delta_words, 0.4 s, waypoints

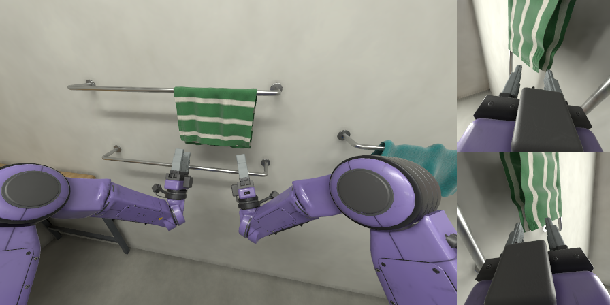R 43 279 434, -15 -72 68, -12 -67 -73, 47. L -163 276 469, 11 -76 64, 13 65 75, 48. Base. Head 0 30. Camera 1373, 0 50 87, 100 0 0

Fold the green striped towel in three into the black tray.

R right 6 up 27 away 21 tipaway 0 L right 4 up 23 away 19 B500500500 E500500
